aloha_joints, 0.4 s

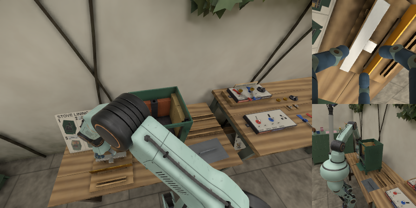R joints -49 53 85 -9 39 -124, 347 436 139, -2 -2 -100, -100 0 2, 51, tips 0 -34 147, 29 17 146, -29 17 147. Torso joints 287. Base. Head -10 49. Camera 48 196 875, 64 -12 -76, -18 -98 0
[-0.859, 0.925, 1.482, -0.149, 0.681, -2.165, 0.36, 0.000, -0.034, 0.147, 0.029, 0.017, 0.146, -0.029, 0.017, 0.147, 0.287, 0.000, 0.000, 0.000, -0.182, 0.858]

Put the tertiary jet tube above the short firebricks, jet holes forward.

[-0.861, 1.004, 1.462, -0.173, 0.601, -2.141, 0.36, 0.000, -0.034, 0.147, 0.028, 0.017, 0.146, -0.029, 0.017, 0.147, 0.287, 0.000, 0.000, 0.000, -0.185, 0.857]
